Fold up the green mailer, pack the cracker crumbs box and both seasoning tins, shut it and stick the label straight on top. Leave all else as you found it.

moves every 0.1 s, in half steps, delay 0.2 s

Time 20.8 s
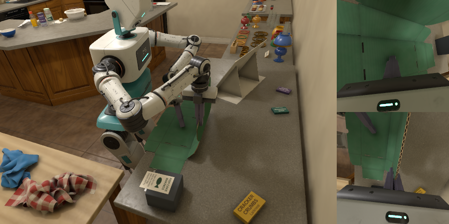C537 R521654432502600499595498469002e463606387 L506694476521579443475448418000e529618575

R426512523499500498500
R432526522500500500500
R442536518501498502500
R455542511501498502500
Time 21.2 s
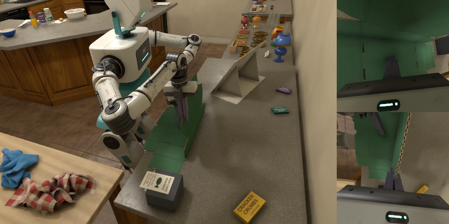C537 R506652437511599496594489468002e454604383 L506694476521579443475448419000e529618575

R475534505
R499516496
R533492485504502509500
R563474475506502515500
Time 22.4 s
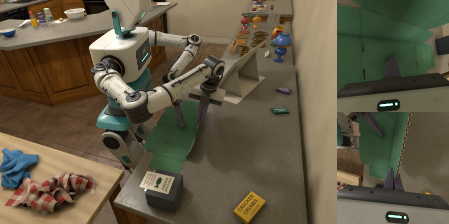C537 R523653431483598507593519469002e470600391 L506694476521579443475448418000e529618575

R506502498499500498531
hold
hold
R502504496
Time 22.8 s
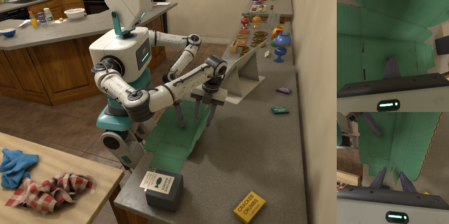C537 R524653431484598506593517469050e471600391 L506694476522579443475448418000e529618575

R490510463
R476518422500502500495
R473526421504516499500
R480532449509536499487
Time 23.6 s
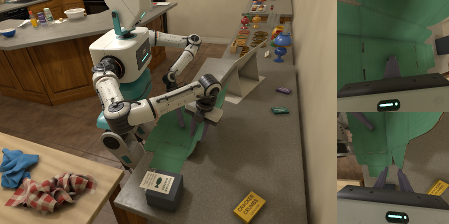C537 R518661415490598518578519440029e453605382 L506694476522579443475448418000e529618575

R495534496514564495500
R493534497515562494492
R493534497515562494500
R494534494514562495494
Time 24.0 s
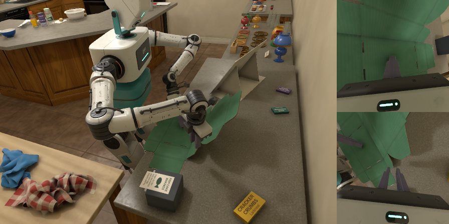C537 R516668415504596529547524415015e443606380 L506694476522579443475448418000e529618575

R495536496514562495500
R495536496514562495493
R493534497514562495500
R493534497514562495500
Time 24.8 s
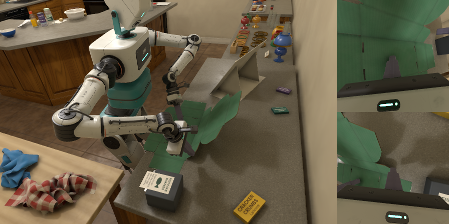C537 R513680414537588529471540413000e417605379 L506694476522579443475448418000e529618575

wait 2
R503502498
R503504498
R504504499
hold
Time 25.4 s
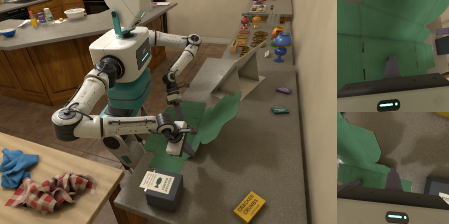C537 R513680413537588530471541414000e417605379 L506694476522579443475448418000e529618575

R502502499
hold
R512508497
R539526490498502501500
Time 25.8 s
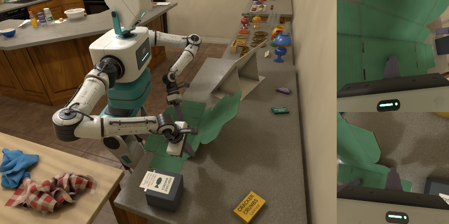C537 R514681413537588530471541414000e417605379 L506694476522579443475448418000e529618575

R558538497498504501500
R558540521
R527532540500502500500
R465516541
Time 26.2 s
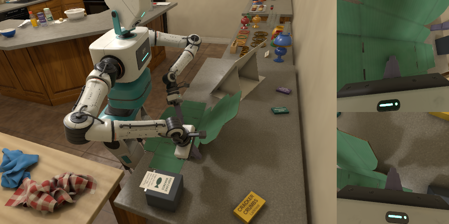C537 R522686413537589529470541414000e425608378 L506694476522579443475448418000e529618575

R425496532
R425486524499500503500
R445484530499498506500
R466472535497498507500
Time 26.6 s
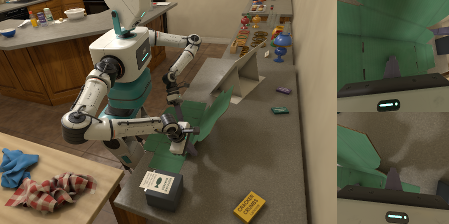C537 R514687421538588528469540414000e423608378 L506694476522579443475448418000e529618575

R477470545497498507500
R490476557496496508500
R504484563495496511500
R514490560495498511500e577514499
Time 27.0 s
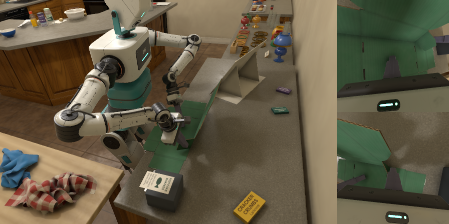C537 R507682430534591526468537413000e418605378 L506694476522579443475448418000e529618575

R524500554497498509500
R534508547
R541516540499498503500
R543524529
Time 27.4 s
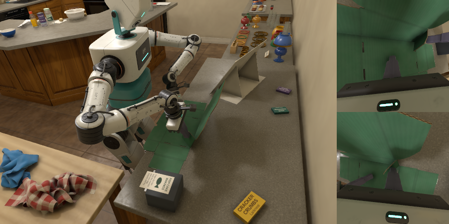C537 R511680442527594523468531411000e433609378 L506694476522579443475448418000e529618575

R537524516
R521514505
R495490503
R457448505
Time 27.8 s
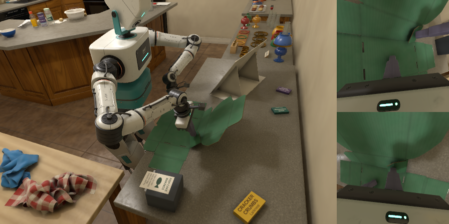C537 R518684448526594523468530410000e446613381 L506694476522579443475448418000e529618575

R432418500 L501512509
R420412489 L493474512
R429428485501500502500 L485434513
R460462491 L478406507e508432494
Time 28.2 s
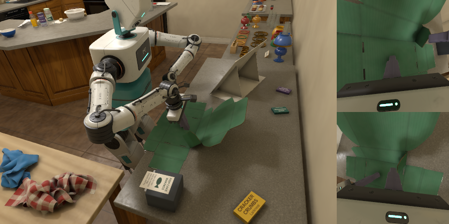C537 R506669447527594523468531410000e435607378 L506693477522580444476449417000e529616575

R489490498 L480418506
L491458504
L498490501
hold
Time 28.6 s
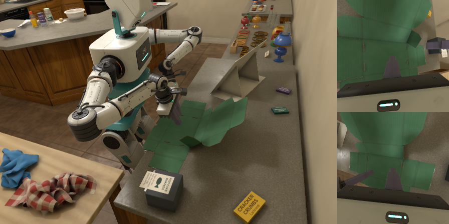C537 R501664446526594523468531410000e430605378 L502677478522581445476450417000e530606575

hold
hold
hold
R497500499
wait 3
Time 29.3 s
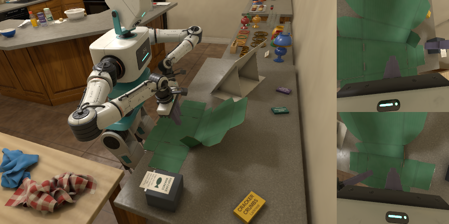C537 R501664446526594523468531410000e430605378 L502677478522581445476450417000e530605575

B497500497
B486500487
B471501473
L494498499 B458501462
B453502458
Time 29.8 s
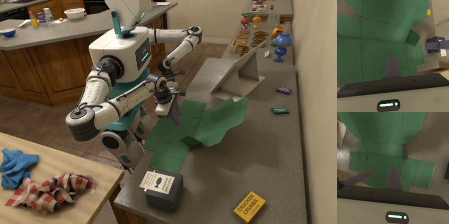C537 R496664445526594522466531411000e418605379 L498677477520581445474450418000e527605572

B457502461
B470501472
B487500487
hold
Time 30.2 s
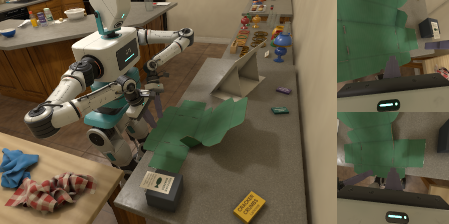C537 R470664443529594519456531416000e390605385 L475676474514581443465450421000e517605566

hold
hold
L499500501
R500500500
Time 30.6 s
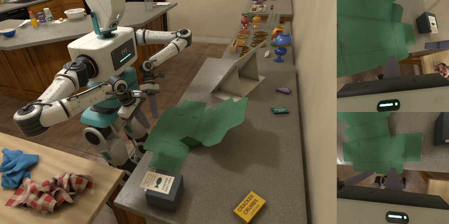C537 R465664443529594519454531417000e384605386 L472677474513581442463450422000e515605565

hold
hold
R505518520490464501516 L541514497501504510500
R511536541482430501531 L585528494504508521500
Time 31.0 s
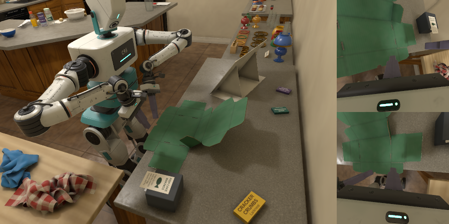C537 R465664443529594519454531417000e385605386 L472677474513581442463450422000e515605565

R515542551479418501500 L605534495502508526500e505476569
R514540550477418502540 L601530493502508526500
R511538547479420501540 L595528493501508524500
R511538544480422502540 L594526492499508523500
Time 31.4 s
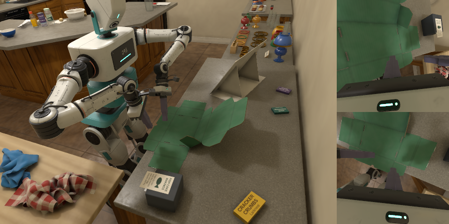C537 R467670450520596519493521402000e398608386 L486682473500583444466447422000e516603576

R513538546480422502527e595514529 L574522494501506518500
R513540549479420501524e598512537 L548516496501506513500
R513540549479418501500e596514547 L524524499500504506500
R513538549479418501506e589514551 L507536499
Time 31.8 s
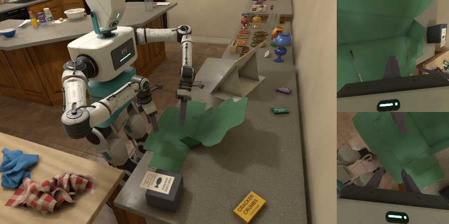C537 R470679460509599512551506414063e420613391 L506687472483581444472442423000e515606579

R509532538484434501500e569508548 L500544500
R508522526489456500500 L500542500
R505528511494478500500 L500528500
R503542503
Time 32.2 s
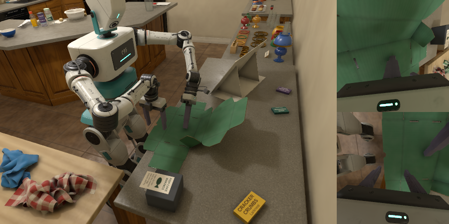C537 R472687470504600501590497456085e439615401 L509695471480581445472441424000e515612578

R503534497
R501512499501500499500
hold
hold
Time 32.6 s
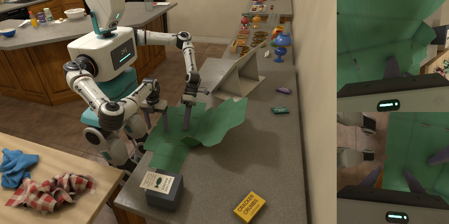C537 R473694472504600498594496466085e442618404 L509695471480580444472440425000e515613578

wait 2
R504500499
R506500497
R506500497
hold
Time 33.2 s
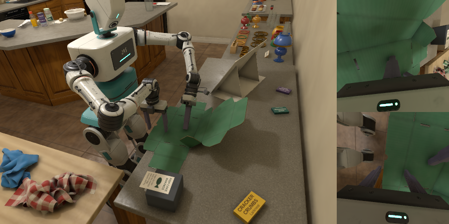C537 R473694472505600498594495466085e441618404 L509695471480580444472440425000e515614578

hold
R503510497
R506518495
R511514495 L497524503
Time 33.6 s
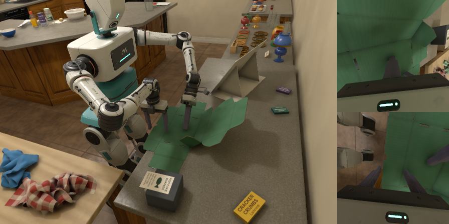C537 R473694472505600498594495466085e441618404 L509695471480580444472440425000e515614578

R516506496
R514502498 L493524501
R519498496 L489526502
R519490496
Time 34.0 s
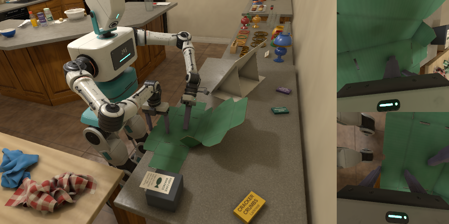C537 R475696471504600499594496466085e441619404 L509695471480580443472440425000e515613578

R519482496
R521472496 L489526502
R526464495
R527462494
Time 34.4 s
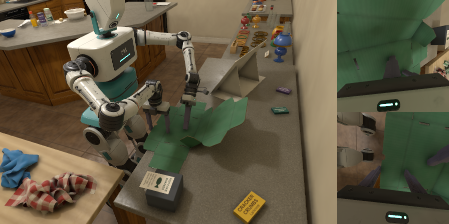C537 R475695471503600499594497466086e442619404 L509695471481580443472440425000e515613579

R530464494 L487526504
R530468491
R516476493 L490526504
R500478497 L493526504
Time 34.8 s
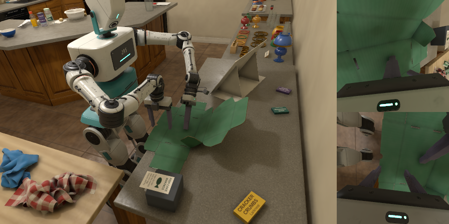C537 R479687470504600499594496466085e443615404 L509695471482580443472440425000e515613579

R477486499 L496526504
R455520493
R443556480
R456564467
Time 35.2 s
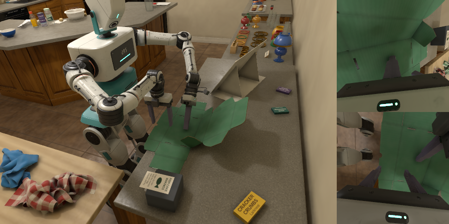C537 R477683469505600498594495466085e440613402 L510695471481580443472440425000e515614579

R481550463e461508476
R501528472e479498487
R513508485e496500498
R516496493
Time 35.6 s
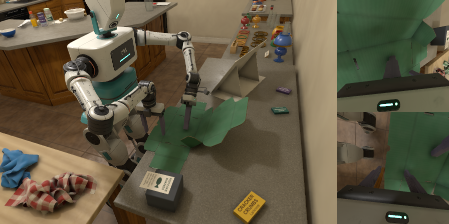C537 R469694464505600499594495466085e433617398 L510695471481580443472440425000e515614579

R514486495
R520470492
R529456490
R539454486
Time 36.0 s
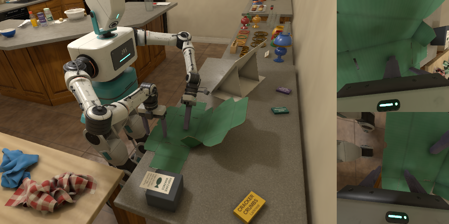C537 R472693461505600499594495466085e433616397 L510695471481580443472440425000e515614579

R547458483
R554468479
R559480478
R556490478
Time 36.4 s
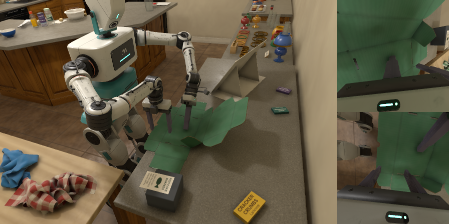C537 R481683458505600499594495466085e435610398 L510695471481580443472440425000e515614579

R553496481
R546506482
R540516484
R533520488
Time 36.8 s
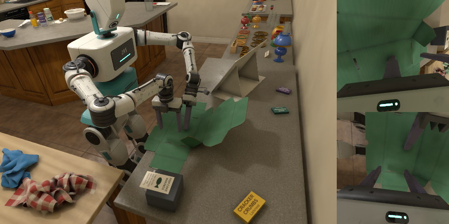C537 R492680454504600499594495466085e438610400 L510695471481580443472440425000e515614579

R524518491
R514512495
R501504499
R480488505e495484494
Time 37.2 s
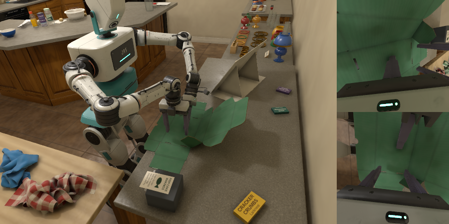C537 R499683452505600499594495466085e441611402 L510695471481580443472440425000e515614579

R460472513e485480487
R447450514e479474484
R440438507501500501471
R432454489507500502500
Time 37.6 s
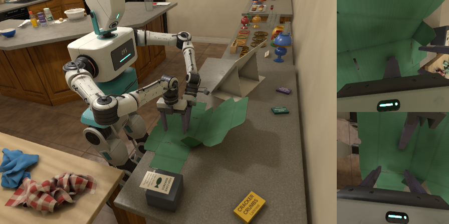C537 R495681453505600498594495466085e439609400 L510695471481580443472440425000e515614579

R425480472514500500460
R421498462517500501460
R419504458517500501460
R418506459516498502460
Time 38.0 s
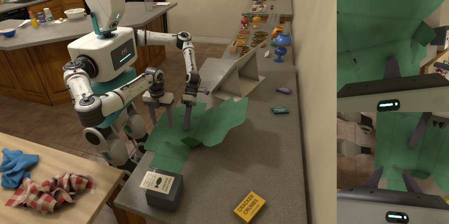C537 R479671452506600503594496466059e426605393 L510695471481580443472440425000e515614579

R425506461514498500500
R454504474508500500500
R486502491
hold
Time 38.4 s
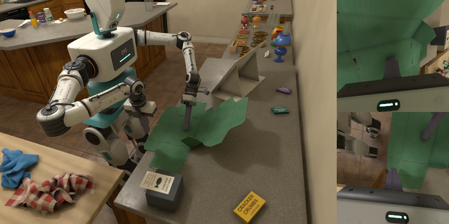C537 R462672443507599515594499466000e399606386 L510695471481580443472440425000e515614579

hold
R501502499
hold
hold
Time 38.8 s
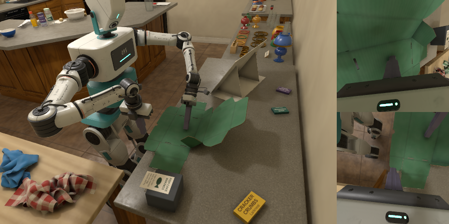C537 R460672442506598516594500466000e395606386 L509695471481580443472440425000e515614579

R500504497
hold
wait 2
R520516536493500501527
R537530572487500501540
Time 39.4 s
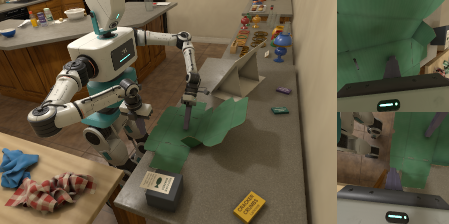C537 R459672442506598516594500466000e395606386 L509695471481580443472440425000e515614579

R542534586486500502540e641518530
R541534585486500502540e640514544
R538538582484500501540e633520557
R539544573486500500532e614522563
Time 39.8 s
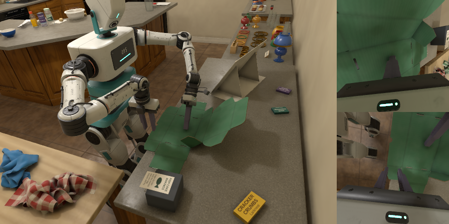C537 R466678457505600507594498466045e416609389 L509695471481580443472440425000e515613578

R531562551e570532552
R522576526497498500500
R511552509
R506518500
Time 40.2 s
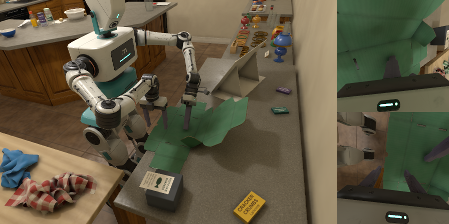C537 R473690470504600498594496466085e440614402 L510695471481580443472440425000e515614578

hold
hold
hold
R500502500
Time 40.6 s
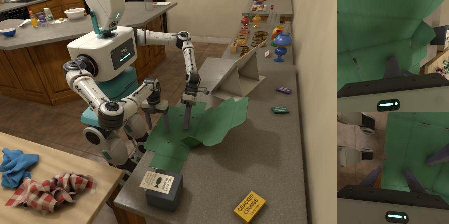C537 R474694471504600498594495467085e441618404 L509695471481580443472440425000e515614578

R501508499
R503516497 L496530504
R507516496
R513508496 L493530504
R516502496 L490530504
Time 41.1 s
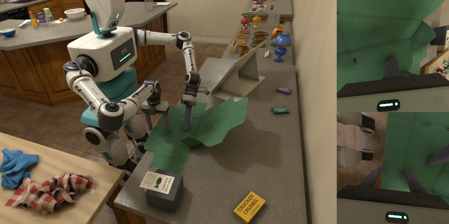C537 R474695471505600498594495467085e441619404 L509695471481580443472440425000e515614578

R517500498 L487530504
R519496496 L484530504
R519488496
R520478495
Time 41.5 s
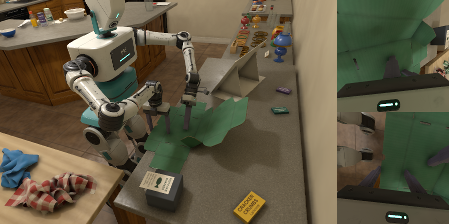C537 R475696471503600498594497467086e442619404 L509695471482580443472440425000e515613579

R523470495
R527464494
R531462493500502494500 L486530505
R534466490
